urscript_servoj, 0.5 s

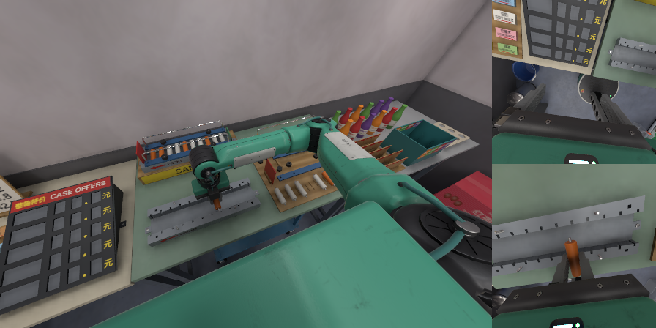R joints 71 25 -87 118 -108 94 92, 431 -32 935, -1 0 -100, -1 -100 0, 21. L joints 19 104 -1 132 112 -94 41, 352 414 1173, 0 0 -100, 0 -100 0, 110. Torso joints 689. Base. Head -22 50. Camera 126 -26 1476, 59 -24 -77, -37 -93 0
servoj([1.2337, 0.4424, -1.5159, 2.0573, -1.8781, 1.6338, 1.6118]) # right
rq_move(207) # right
servoj([0.3353, 1.8159, -0.0199, 2.3091, 1.9596, -1.6457, 0.7100]) # left
rq_move(0) # left
set_torso([0.689])
set_base([0.000, 0.000, 0.0000])
set_head([-0.3841, 0.8713])

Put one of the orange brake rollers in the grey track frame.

servoj([1.2344, 0.2074, -1.5195, 1.8627, -1.8901, 1.6439, 1.6492]) # right
rq_move(227) # right
servoj([0.3383, 1.8150, -0.0226, 2.3089, 1.9597, -1.6459, 0.7095]) # left
set_base([0.000, 0.000, 0.0001])
set_head([-0.3829, 0.8714])
